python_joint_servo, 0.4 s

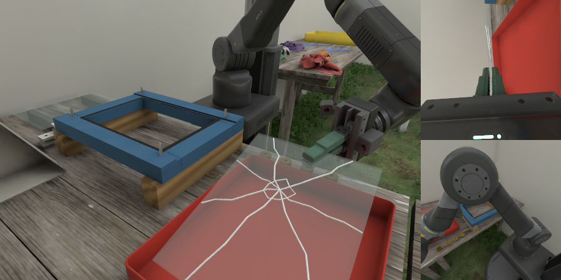R joints -63 55 68 98 -79 28, 512 421 116, 90 -38 -22, -23 1 -97, 4. Torso joints 413. Base. Camera 905 496 336, -73 -51 -46, -58 82 1
arm.servo_j([-1.092, 0.964, 1.190, 1.713, -1.385, 0.480])
arm.gripper.move(0.004)
torso.move(0.413)
base.move(0.000, 0.000, 0.000)

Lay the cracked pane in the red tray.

arm.servo_j([-1.051, 0.980, 1.159, 1.775, -1.317, 0.407])
arm.gripper.move(0.000)
